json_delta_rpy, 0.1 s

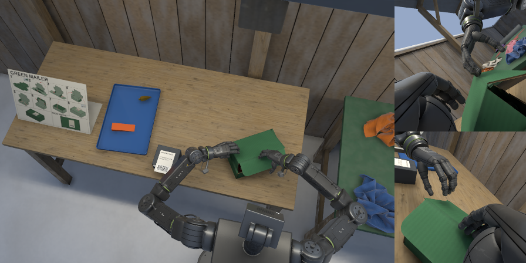R 519 -31 969, -17 28 -94, 73 68 7, 71, tips 13 -2 104, 18 81 106, 3 81 106, -10 83 102, -24 82 89. L 548 125 950, 30 -54 -79, -32 72 -62, 44, tips 13 -11 104, 18 -67 106, 3 -68 105, -11 -68 103, -23 -70 92. Base. Camera -125 116 2594, 42 11 -90, 20 -98 -2

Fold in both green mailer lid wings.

{"right": {"position": {"x": 0.3, "y": -0.2, "z": -0.2}}, "left": {"position": {"x": -0.3, "y": 0.7, "z": -2.4}}}
